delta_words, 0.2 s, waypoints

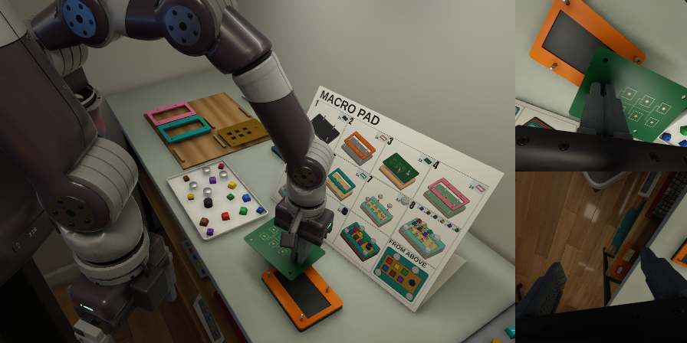R -146 441 255, -1 100 0, 41 0 91, 94. L 76 607 500, -2 100 1, -84 -2 55, 5. Base. Camera 683, -1 63 78, 100 1 0

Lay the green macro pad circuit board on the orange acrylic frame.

R right 0 tipaway 0 L right 21 down 4 near 47 cw 8 close 5 B500500500
